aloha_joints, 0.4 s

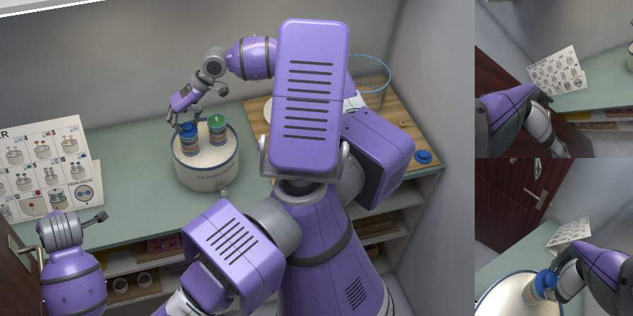R joints 107 39 -97 84 107 -49 -27, 551 -87 240, 0 0 -100, 42 91 0, 32, tips 15 24 124, 24 70 125, 6 71 125, -10 40 66. L joints 21 60 24 127 63 -96 21, 392 376 313, 0 0 -100, -100 0 0, 96, tips 15 12 123, 21 -106 124, 4 -106 125, -13 -107 122. Torso joints 498. Base. Camera -299 445 1307, 48 -40 -78, -67 -74 -3
[0.367, 1.050, 0.425, 2.213, 1.102, -1.669, 0.365, 1.00, 0.015, 0.012, 0.123, 0.021, -0.106, 0.124, 0.004, -0.106, 0.125, -0.013, -0.107, 0.122, 1.872, 0.687, -1.698, 1.472, 1.866, -0.857, -0.467, 0.33, 0.015, 0.024, 0.124, 0.024, 0.070, 0.125, 0.006, 0.071, 0.125, -0.010, 0.040, 0.066, 0.498, 0.000, 0.000, 0.000]

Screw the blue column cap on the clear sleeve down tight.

[0.367, 1.050, 0.424, 2.212, 1.102, -1.669, 0.364, 1.00, 0.015, 0.012, 0.123, 0.021, -0.106, 0.124, 0.004, -0.106, 0.125, -0.013, -0.107, 0.122, 1.813, 0.639, -1.613, 1.342, 1.994, -0.999, -0.793, 0.13, 0.015, 0.029, 0.124, 0.024, 0.066, 0.125, 0.006, 0.067, 0.126, -0.010, 0.039, 0.066, 0.498, 0.000, 0.000, 0.000]
